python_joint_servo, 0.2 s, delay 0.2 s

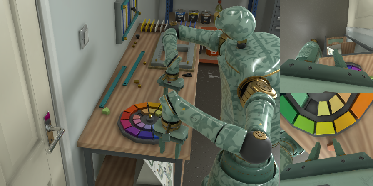R joints 105 40 -99 131 -126 99 1, 392 -133 57, 1 2 -100, 86 -51 0, 41. L joints 120 76 -97 121 136 -116 144, 432 356 146, 0 0 -100, 87 -49 0, 48. Torso joints 206. Base. Camera 528 1282 973, 1 -85 -53, -100 -1 -1
right.servo_j([1.831, 0.706, -1.721, 2.289, -2.205, 1.734, 0.022])
right.gripper.move(0.041)
left.servo_j([2.098, 1.335, -1.701, 2.116, 2.378, -2.030, 2.522])
left.gripper.move(0.048)
torso.move(0.206)
base.move(0.000, 0.000, 0.000)

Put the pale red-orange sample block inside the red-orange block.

right.servo_j([1.796, 0.853, -1.752, 2.360, -2.258, 1.722, 0.092])
left.servo_j([2.099, 1.334, -1.701, 2.116, 2.377, -2.031, 2.523])
